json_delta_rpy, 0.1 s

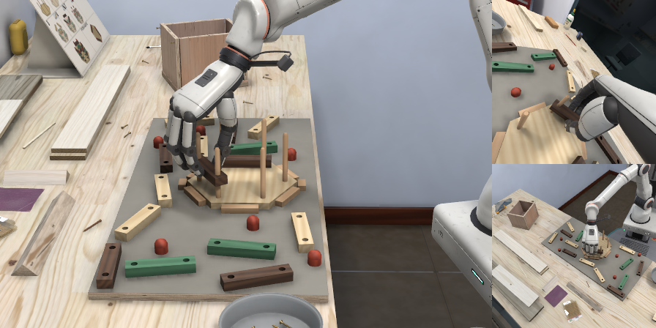R 625 -179 82, 0 1 -100, 93 36 0, 21, tips 22 46 176, 29 89 178, 6 88 178, -18 86 173, -39 87 155. Base. Camera 829 1246 736, -18 -89 -42, -98 20 -1

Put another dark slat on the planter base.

{"arm": {"position": {"x": 0.1, "y": 0.0, "z": -8.6}, "grip": 0.04}}
